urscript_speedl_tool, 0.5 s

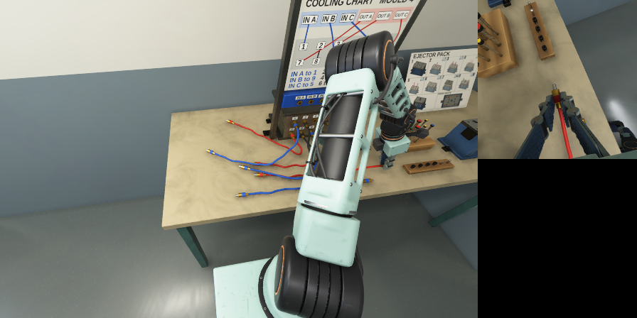R 583 621 491, 41 91 4, 8 1 -100, 15. Base. Head -9 50. Camera 690, 0 77 64, 100 0 0

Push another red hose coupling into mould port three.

speedl(in_tool([-0.036, -0.053, -0.113, 0.29, 0.00, -0.65]), a=5)
rq_move(255)
set_base([0.000, 0.000, 0.000])
set_head([0.00, 0.00])
